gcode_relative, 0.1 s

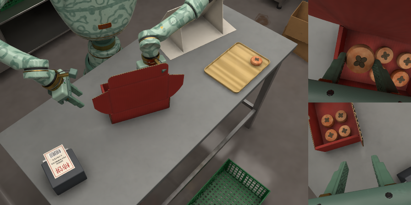R 509 -186 204, 6 47 -88, 100 -8 2, 45. L 466 113 116, 19 0 -98, 1 -100 0, 51. Base. Camera 1238 -153 1113, -55 19 -81, 33 94 0

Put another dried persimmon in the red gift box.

T2 G91 G1 X-0.1 Y-1.3 Z-18.6 A0.0 B0.0 C0.0 S46.7
